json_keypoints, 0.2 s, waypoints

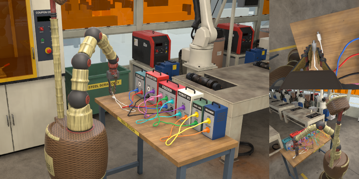R 471 411 78, 0 8 -100, 99 -17 -1, 15. Base. Camera -619 -1742 958, 49 81 -34, 86 -51 1
{"arm": {"points": [471.1, 401.7, 198.1, 454.0, 413.9, 78.6, 488.3, 408.0, 78.2]}, "base": [0.0, 0.0, 0.000]}

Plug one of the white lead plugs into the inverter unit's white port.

{"arm": {"points": [485.0, 383.8, 210.3, 476.9, 396.1, 90.7, 496.1, 389.5, 90.5]}, "base": [0.1, 0.0, 0.000]}
